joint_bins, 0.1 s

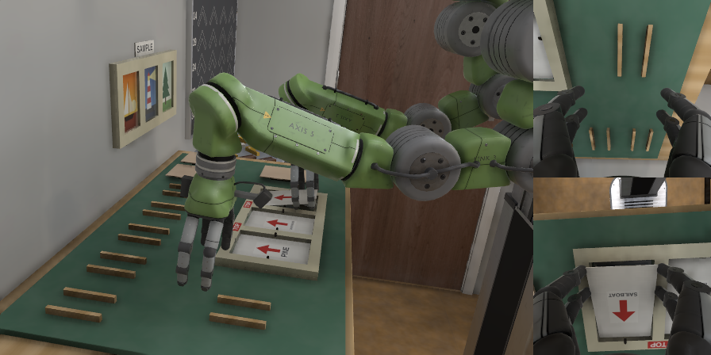R joints -6 -37 84 59 70 -157 -14, 387 -159 49, -18 1 -98, 3 100 1, 97, tips 18 -57 147, 18 56 147, -18 56 146, -18 -55 146. L joints 11 -13 83 39 50 -134 -51, 523 279 96, 7 0 -100, 0 100 0, 108, tips 18 62 147, 18 -61 147, -18 -62 147, -18 62 147. Torso joints 763. Base. Camera 352 924 489, 12 -93 -35, -99 -15 7

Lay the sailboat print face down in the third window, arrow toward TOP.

128 125 135 124 129 127 130 166 128 127 128 128 130 128 128 132 127 128 124 127 128 129 128 130 132 122 132 217 128 128 128 128 128 128 128 128 128 128 128 128 123 128 128 128
